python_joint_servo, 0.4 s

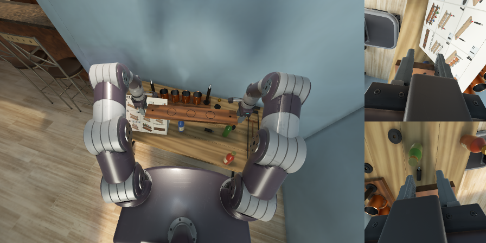R joints 13 37 23 80 -1 40 78, 503 -294 301, 0 -2 -100, -100 0 0, 41. L joints 13 36 23 79 -1 40 77, 504 294 301, 0 1 -100, 100 0 0, 40. Torso joints 887. Base. Camera 14 7 970, 54 5 -84, 9 -100 0
right.servo_j([0.228, 0.641, 0.397, 1.396, -0.025, 0.702, 1.365])
right.gripper.move(0.041)
left.servo_j([0.230, 0.635, 0.409, 1.385, -0.009, 0.705, 1.345])
left.gripper.move(0.040)
torso.move(0.887)
base.move(0.000, 0.000, 0.000)

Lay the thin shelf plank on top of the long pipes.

right.servo_j([0.220, 0.637, 0.398, 1.401, -0.006, 0.706, 1.363])
right.gripper.move(0.040)
left.servo_j([0.224, 0.630, 0.410, 1.390, 0.011, 0.706, 1.334])
base.move(0.017, 0.006, 0.001)
